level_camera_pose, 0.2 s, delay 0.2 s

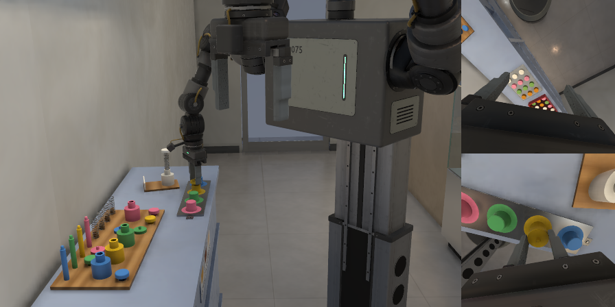R -149 599 1733, 0 100 0, -47 0 88, 40. L 23 132 693, 0 100 0, 66 0 -75, 110. Base. Camera 657, -1 28 96, 100 3 0
R463650683500600500453500588040 L506533423500600500566500425110 B500500500

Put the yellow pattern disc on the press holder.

R463652683500600500453500588034
